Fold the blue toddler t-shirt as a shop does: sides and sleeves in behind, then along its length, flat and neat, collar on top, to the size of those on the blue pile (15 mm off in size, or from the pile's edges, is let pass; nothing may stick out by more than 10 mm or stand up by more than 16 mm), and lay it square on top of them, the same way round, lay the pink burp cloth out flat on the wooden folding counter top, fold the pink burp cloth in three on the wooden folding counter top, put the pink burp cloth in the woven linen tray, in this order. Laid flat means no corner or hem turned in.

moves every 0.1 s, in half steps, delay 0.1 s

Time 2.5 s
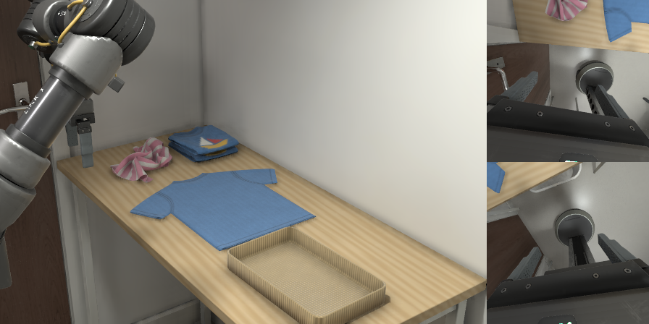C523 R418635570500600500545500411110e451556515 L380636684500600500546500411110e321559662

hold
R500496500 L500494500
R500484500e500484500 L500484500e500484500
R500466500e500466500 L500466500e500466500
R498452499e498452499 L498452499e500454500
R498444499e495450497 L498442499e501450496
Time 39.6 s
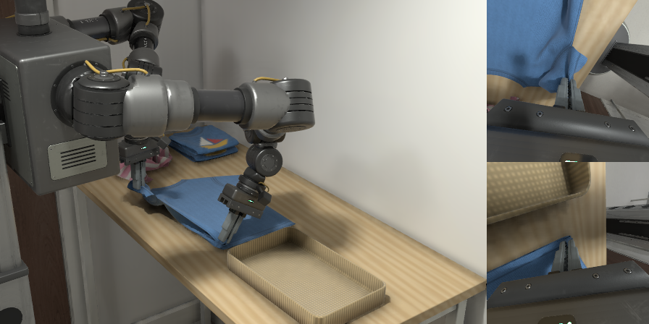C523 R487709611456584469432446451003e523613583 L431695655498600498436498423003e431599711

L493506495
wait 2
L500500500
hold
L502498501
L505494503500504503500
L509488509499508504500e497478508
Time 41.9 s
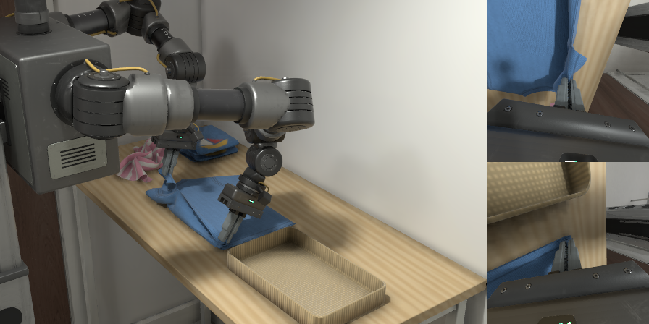C523 R487709611456584469432446451003e523613583 L448692670474596493414474456003e430593712

L523520516494518508500
hold
L503502502
hold
hold
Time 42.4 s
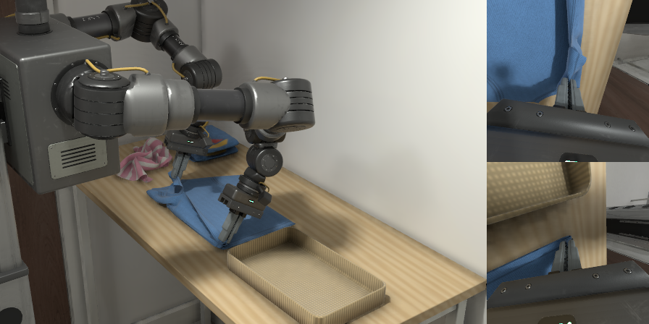C523 R487709611456584469432446451003e523613583 L453696674468594493411467468003e434595708

L500500500
L503504502500504503500
L511514508497512508500
L517524510496518509500
L519528511496520509500e530514458
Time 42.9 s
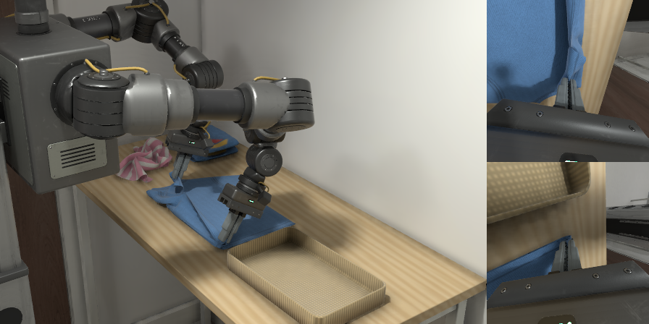C523 R487709611456584469432446451003e523613583 L454697674466594494411465471003e436596706

L517528510496518509500
L516526509494516508500
L511526505495516507500
L508526503497516508500
L506522502498514506500
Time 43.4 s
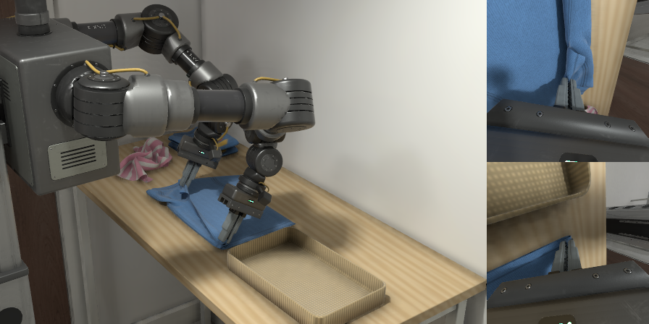C523 R487709611456584469432446451003e523613583 L458704677457590495411457487003e442601696

L506518502498510506500
L503514500498508503500
hold
hold
hold
